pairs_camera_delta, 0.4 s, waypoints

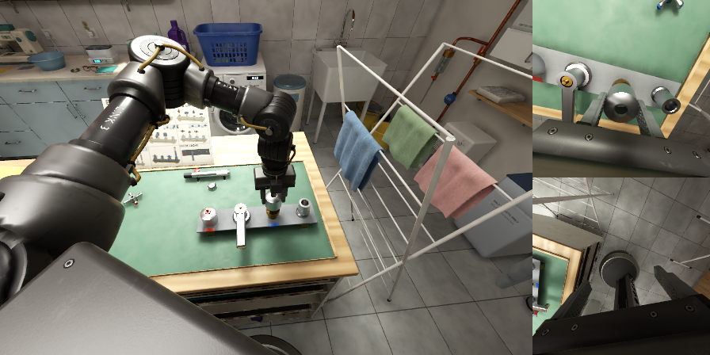R 394 184 273, 0 70 72, 64 55 -53, 110. L 22 66 645, 0 70 72, 99 -8 8, 51. Base. Camera 650, 0 -69 -72

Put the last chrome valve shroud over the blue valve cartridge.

R: position x=-1 y=-1 z=+0 | L: position x=+0 y=+6 z=+6 rotation rx=+0.2 ry=-0.2 rz=+0.1 grip=-10 | base forward=+0 left=+0 turn_left=+0.0
